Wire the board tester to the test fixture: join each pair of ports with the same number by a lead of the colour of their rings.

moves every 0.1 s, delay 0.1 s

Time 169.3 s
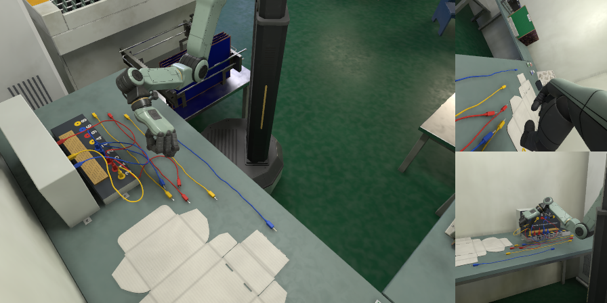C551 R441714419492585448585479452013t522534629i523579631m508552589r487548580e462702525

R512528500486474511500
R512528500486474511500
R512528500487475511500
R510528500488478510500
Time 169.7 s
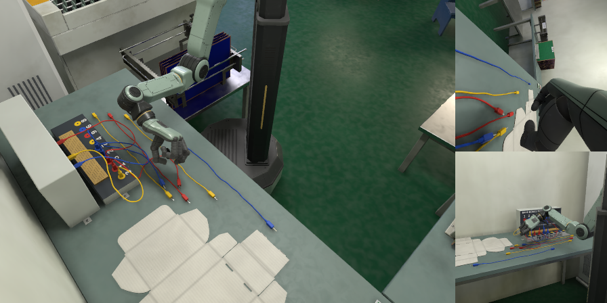C551 R447726418503571429599488493013t522534629i523579631m508552589r487548580e462703527

R508526500491482507500
R506523500494487505500
R503516500496493503500
R501510500499497502500
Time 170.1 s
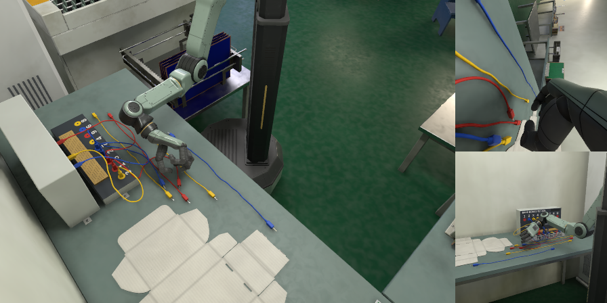C551 R451736418515562423598499518013t522534629i523579631m508552589r487548580e461701524

R501505500500499501500
hold
hold
hold
R500503499t500502500i500497500
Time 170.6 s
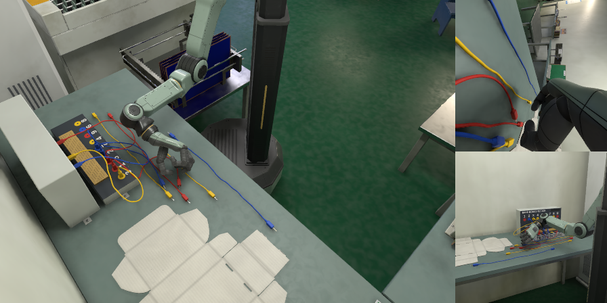C551 R451738418515561423598500519013t522534629i523579631m508552589r487548580e461701524

R500507498t501504498i501495498r500500499
R500512497t501500500i500499500r500500499
R500515497t500501500i500498500
R500515498t500507498i501492497m500500498r500500498
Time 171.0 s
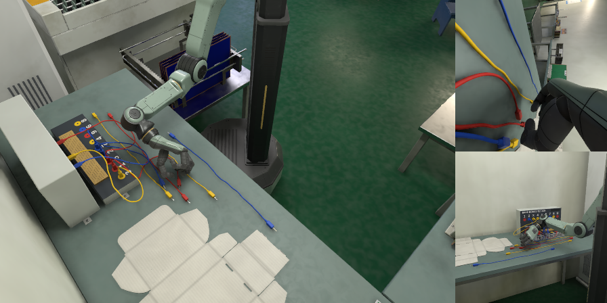C551 R451742417515561423598500519009t523536628i524576630m508552589r487548579e461701523

R500513499t499500500i500500501m500500501r500500501
R500509499t500499501
R501506500i499505502
R503505501t500499501
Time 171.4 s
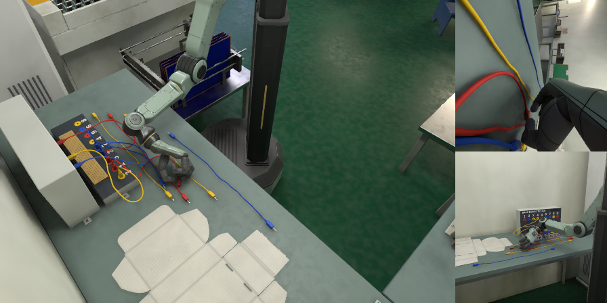C551 R451747416515561423598500519008t522537628i524575631m508552590r487548580e461700523

R505506501
hold
hold
hold
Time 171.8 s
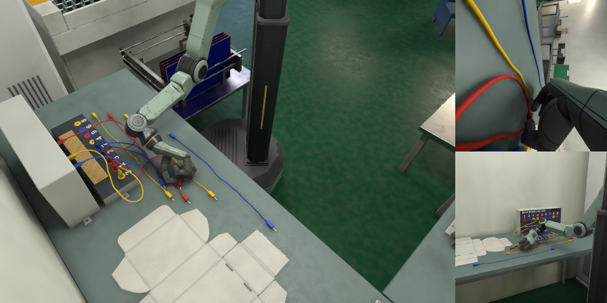C551 R453749416515561423598500519009t522537629i523577631m508552590r487548580e461701523

hold
Rt500504500i501496500
Rt500505500i501495500
Ri501495500
Ri500495500
Rt500502500i500495500
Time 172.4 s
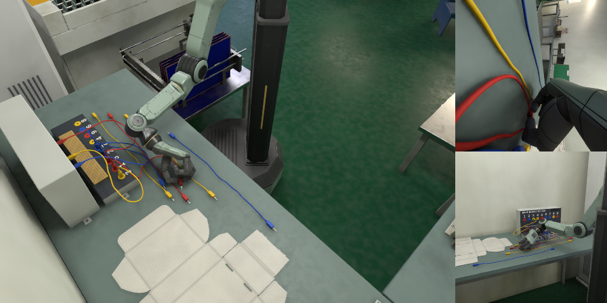C551 R453749416515562423598500519002t522541629i524572631m508552590r487548580e461701523

Rt500502497i500495497m500500499r500500499
Rt502514491i503486490m500500497r500500497
Rt503524484i505477483m500500496r500500496
Rt504526484i506475482m500500496r500500496
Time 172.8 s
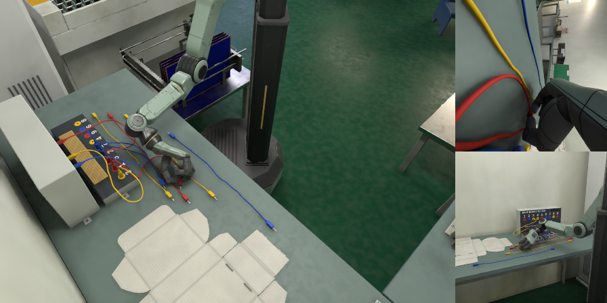C551 R453749416515562423598500519000t522542627i524569630m508552588r487548579e461701523

Rt504528484i506473482m500500496r500500497
Ri506473481m500500496r500500497
Rt505527483m500500496r500500497
Rt505527482i506473479m500500496r500501497
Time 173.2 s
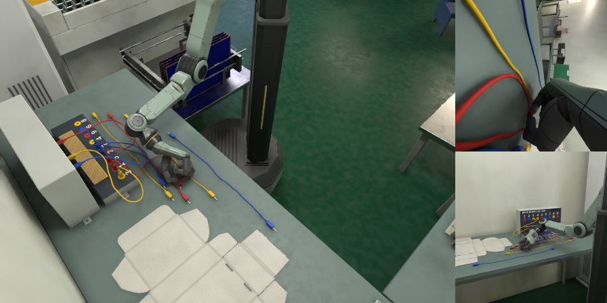C551 R453749416515561423598500519000t522543628i524569631m508552583r487549574e461701523

Rm500500496r500501497
hold
R501501500m500501497r500501497
hold
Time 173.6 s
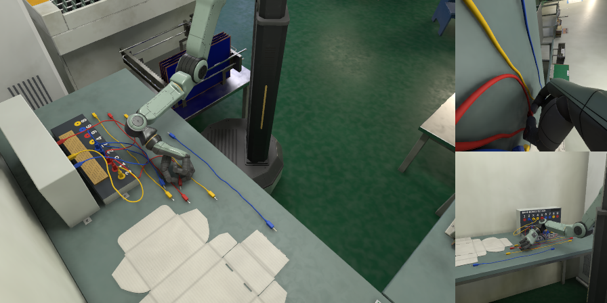C551 R453749416515561423598500519000t522543628i525569631m508553577r487550569e461701523

hold
R500499500m500501499r500502499
R499496500
R495489500501501501500
R491482501501503502500
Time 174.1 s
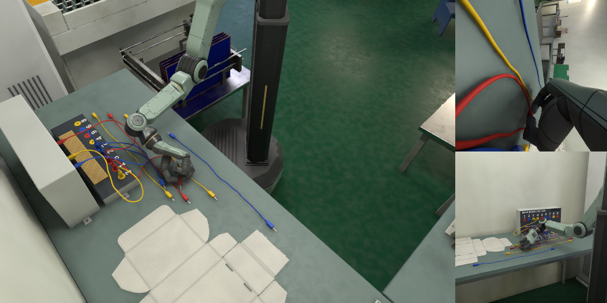C551 R452747416515562423598500519000t522543628i525569631m508554576r487552567e461701523

R485475502501506505500
R479470503502509508500
R471464503504513510500
R466461503505516512500
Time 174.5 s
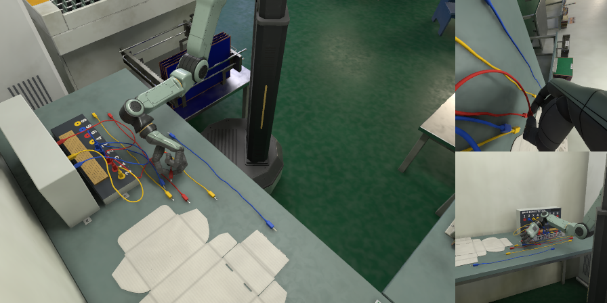C551 R444736417500565424599509508000t522543628i525569631m508554576r487552567e462702525

R463460503505517514500
R461460504505518515500
R460461504505519515500
R460462502505520515500
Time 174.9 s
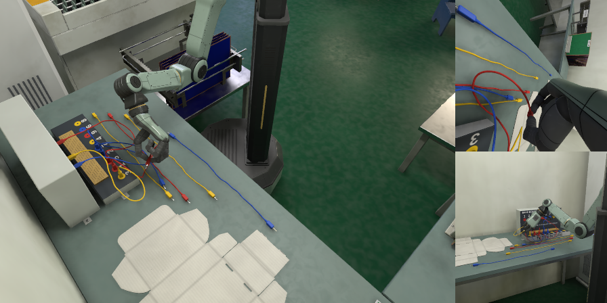C551 R426719420467567433594529484000t522543628i525569631m508554576r487552567e461701525

R461469499506519516500
R463477494506519516500
R465489488506519515500
R468499483505519515500
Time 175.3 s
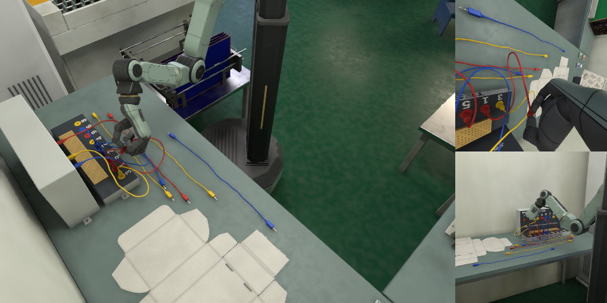C551 R407706419436561453577551462000t522543628i525569631m508554576r487552567e459697518

R470507479505517515500
R474513477505514513500
R477514477503511510500
R480511480502508507500
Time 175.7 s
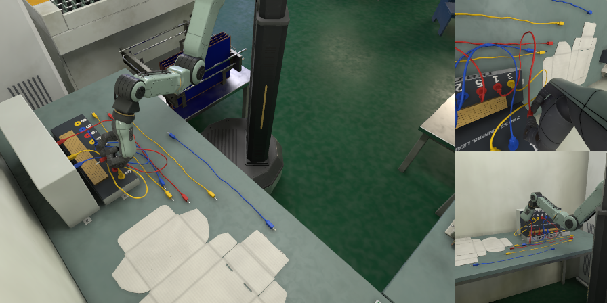C551 R394709411416549475554567450000t522543628i525569631m508554576r487552567e460691508

R484507484
R488505488500501501500t505527483i506472478
R492504493500500501500
R496502496
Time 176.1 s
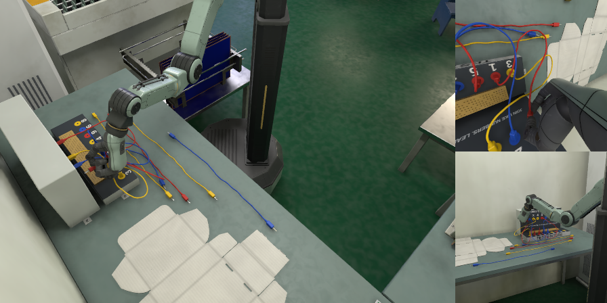C551 R387712405413545481548571448000t522543628i525569631m508554576r487552567e458686502

hold
hold
R500500500
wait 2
R498500499500499500500
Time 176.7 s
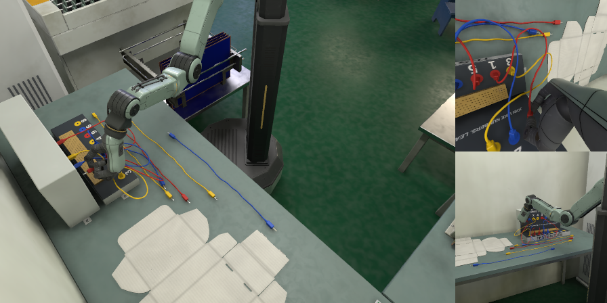C551 R386712405413545481548571448000t522543628i525569631m508554576r487552567e458685501

R496499498
R496499497
R497500497
R497500497
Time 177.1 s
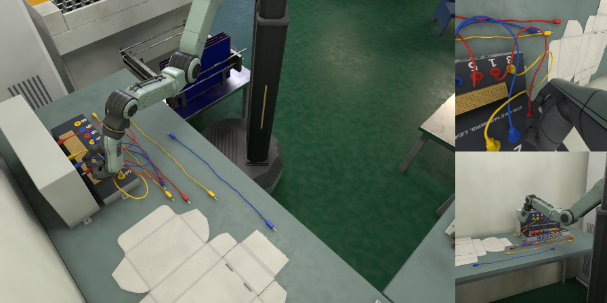C551 R385712404413545480548571448000t522543628i525569631m508554576r487552567e457684501

R497499497
R496500496
R495500495
R496500496
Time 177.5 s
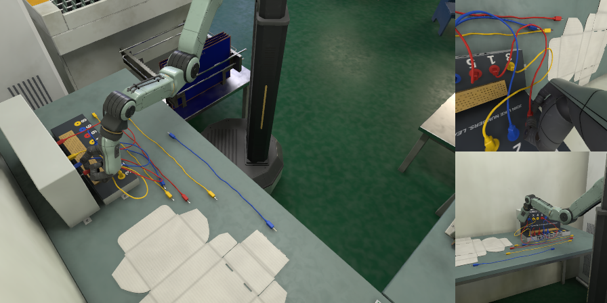C551 R383712402413545480548571448000t522543628i525569631m508554576r487552567e456682499

hold
hold
Rt505527484
R499500499
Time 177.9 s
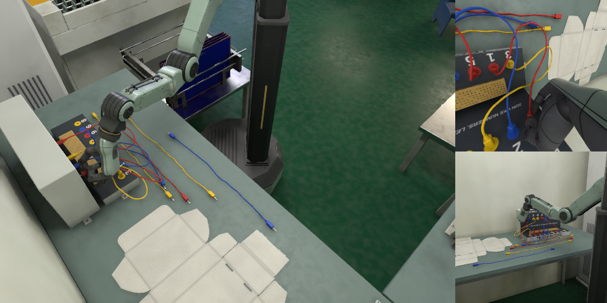C551 R382712402413545480548571448000t522543628i525569631m508554576r487552567e455681499

R497500497
R495500495
R495500496
hold
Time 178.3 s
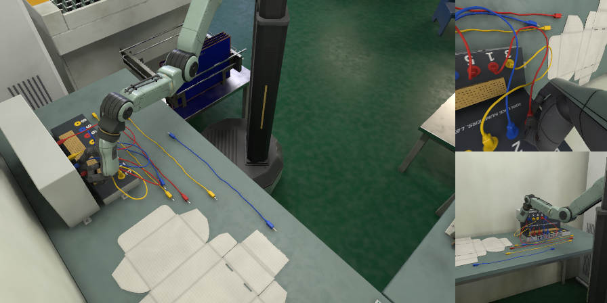C551 R382712401413545480548571448000t523542628i525569631m508554576r487552567e455680498

hold
R497500498t503514493i503484490
R499500499t499500500i500499500
Rt500499500i501500500
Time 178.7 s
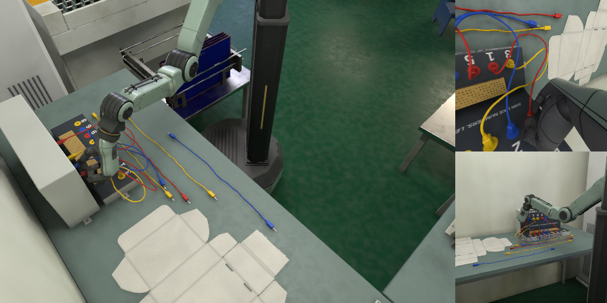C551 R382712401413545480548571448000t523542628i524569631m508554576r487552567e455680498

R499500500i500501500
Ri500501500
R500500501t500499500i500501500
R502501503t500495500i500505500m500500501r500500501
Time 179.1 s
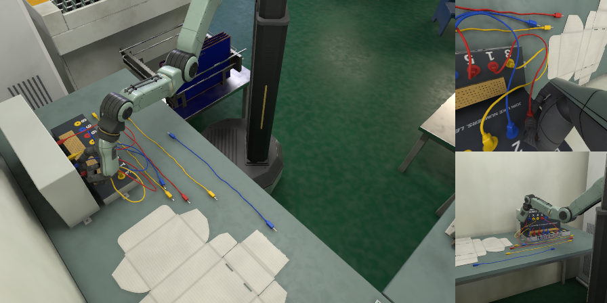C551 R382712401413545480548571448003t523541628i524571631m508554576r487552567e455680498

R504501506t499494500i499506499m500499506r500498505
R505501507t499497500m500499507r500499506
R504500506t499501500i499501499m500500507r500499506
R502501504t500502500i500499500m500500507r500499506
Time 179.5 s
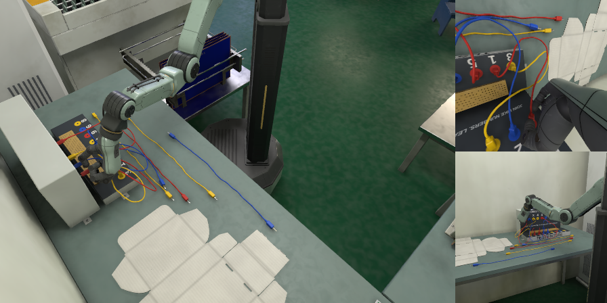C551 R383712403413545480548571448010t522536628i524576631m508553582r487551573e456683500

Rm500499506r500498505
R500500500m500499504r500498504
Rm500500502
Ri500498500
Rt500504500i500495500
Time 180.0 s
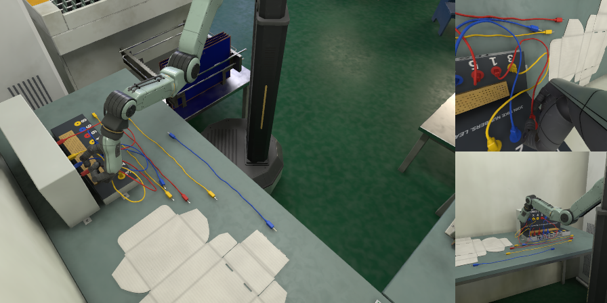C551 R384712404413545480548571448007t522538628i524575631m508552589r487548579e456684501

hold
Ri501495500
Rt500502500i501495500
Rt500502500i501495500
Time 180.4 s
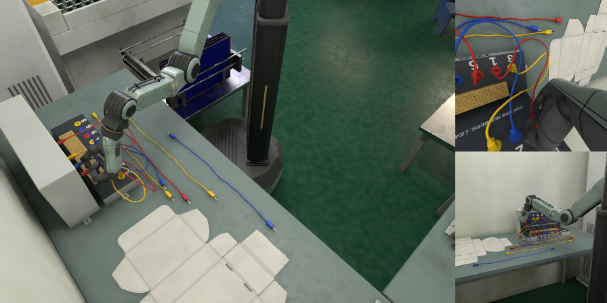C551 R384712404413545480548571448001t522541628i524570631m508552589r487548579e456684501

Rt500503500i500500499
Rt501509495i502490494m500500499r500500499
Rt503520488i504480486m500500496r500500497
Rt504528481i506472479r500500496
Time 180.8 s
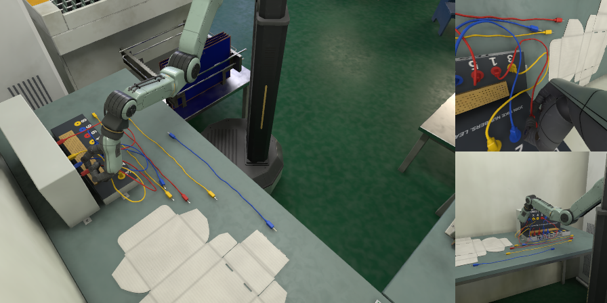C551 R384712404413545480548571448000t522542629i525569631m508553589r487548579e456684501

Rm500500496r500500496
R497500498t504529481i506471479m500500496r500500497
R494500495m500500496r500500497
R491500492m500500496r500501497
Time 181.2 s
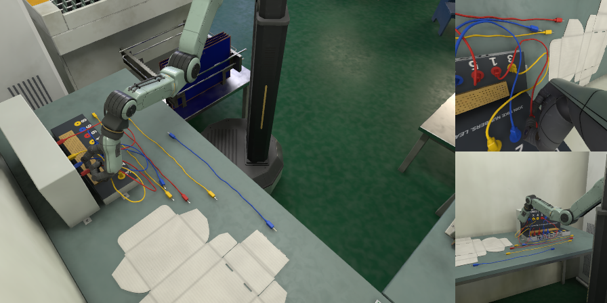C551 R384712404413545480548571448000t522542629i525569631m508553583r487548574e456683501

R488500489
R486500488m500500496r500501497
R487500489
R488500490m500501497r500501497
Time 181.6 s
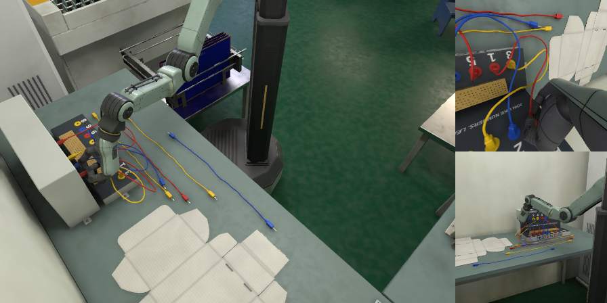C551 R382712402413545481548571449000t523542628i525569631m508553579r487549571e455680498

R488500491
hold
Rt503529481r500502499
hold
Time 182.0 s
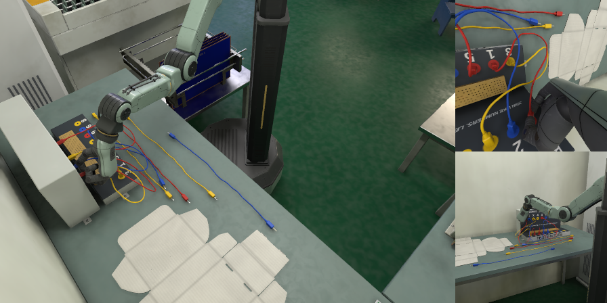C551 R380712400413545480548571449000t524542628i525568631m508554576r487550568e454679497

R495500497
R497500499
R498500500
R499500501
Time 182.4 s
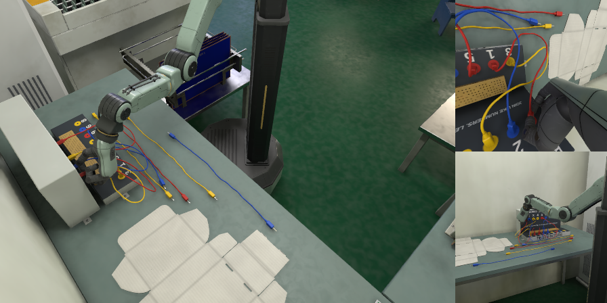C551 R380712401413545480548571448000t524542629i525569631m508554576r487552567e454680498

hold
R499501502
hold
hold
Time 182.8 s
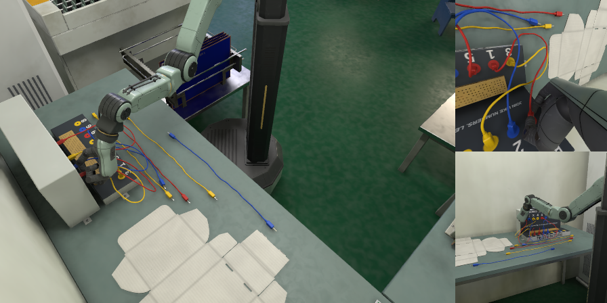C551 R381712401413545480548571448000t523542629i525569632m508554576r487552567e454680498

Rt502516491i503484490
R499500501t501500500i500499500
R498500500t500499500i500501500
hold
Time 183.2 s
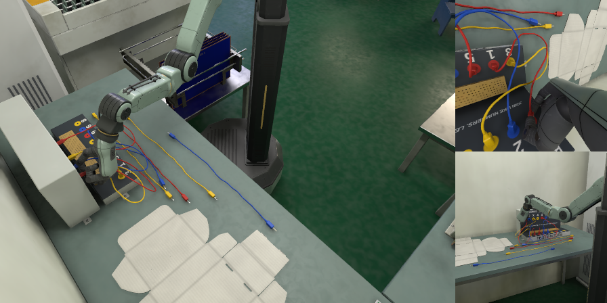C551 R381712401413545480548571448000t523542629i525569632m508554576r487552567e454680498

Rt500499500i500501500
Rt500499500i500501500
R502498501t500495500i499505499m500500501r500500501
R507496503t500491500i499509499m500499506r500498505
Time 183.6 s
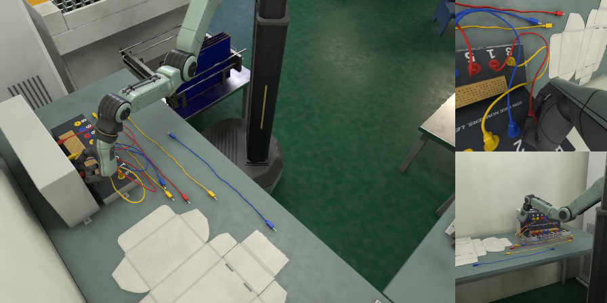C551 R380712401413545480548571448003t523540629i525571632m508554576r487552567e454680498

R510492505499500500500t499493500i498509498m500500507r500499506
R511488508498501500500t499498500i499504499m500500507r500499506
R509483515495502500500i500500499m500500507r500499506
R505479522491503501500i500498500m500499506r500498505
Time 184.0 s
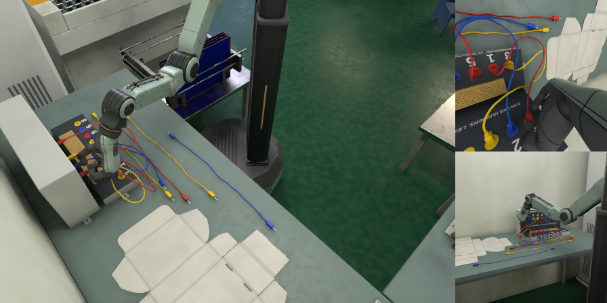C551 R384709403413545480548570447015t522533629i523580630m508553583r487551573e456683500

R498477530488505502500r500498504
R492476536485506502500
R486478543483507502500m500500501
R481481549483509502500r500500501
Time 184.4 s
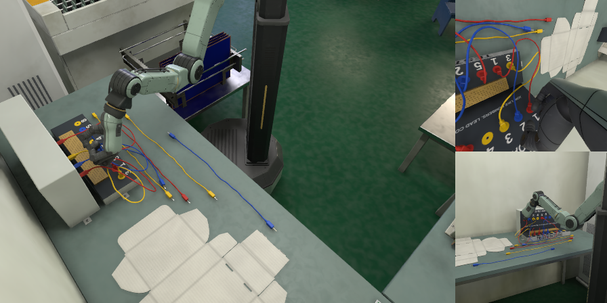C551 R384699415411539478543560433013t522534629i523579630m508552589r487548579e459693511

R479487552484510501500
R479492554485510500500
R479496555487510499500
R478498556489510499500
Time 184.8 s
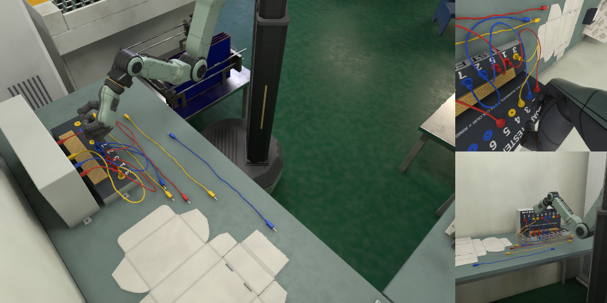C551 R375692437408534481533541415012t522534629i523579630m508552590r487548580e461703529

R478500556490511498500
R478501556490511498500
R479504553491511497500
R481509549491511496500
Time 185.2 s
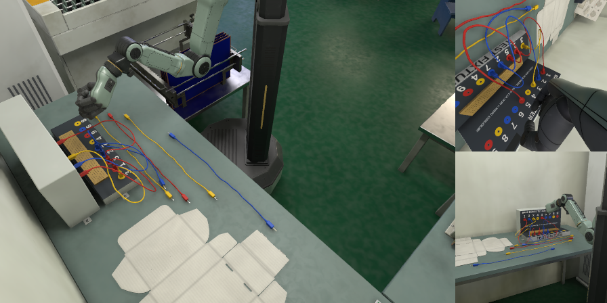C551 R366692462407534489520525405012t522534629i523579630m508552590r487548580e464709543

R483517543492511495500
R485525538494510494500
R488533533495509493500
R489540528495508492500
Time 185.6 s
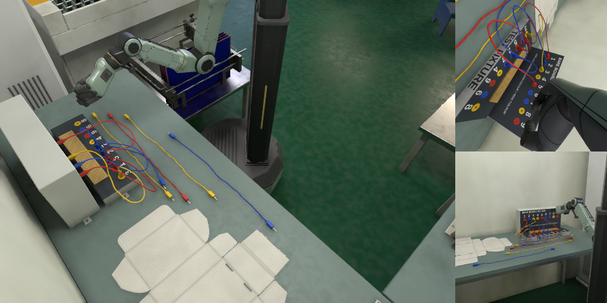C551 R359699482409541499507512401012t522534629i523579630m508552590r487548580e468712552

R490544525495507491500
R491545525496507490500
R492544522496507491500
R493541519496506493500
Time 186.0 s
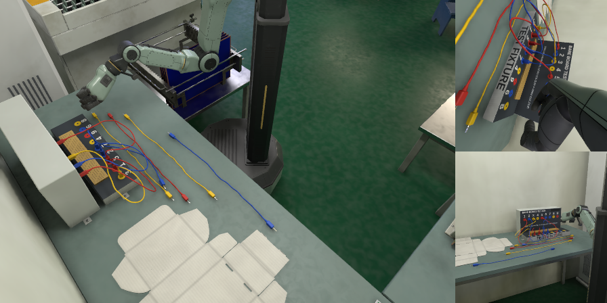C551 R354718495416553505497505400012t522534629i523579630m508552590r487548580e473713558

R495535515497505495500
R496528511498503496500
R498519506499502497500
R499512502
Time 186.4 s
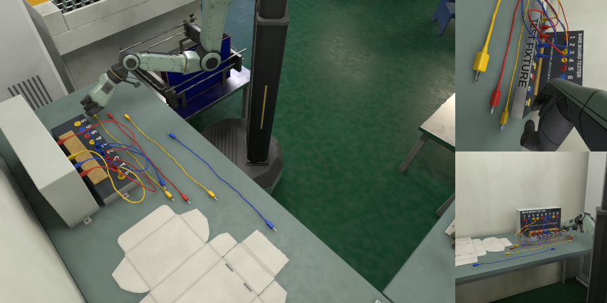C551 R352734501421561508490500401012t522534629i523579630m508552590r487548580e475714560

R500506500
hold
hold
hold
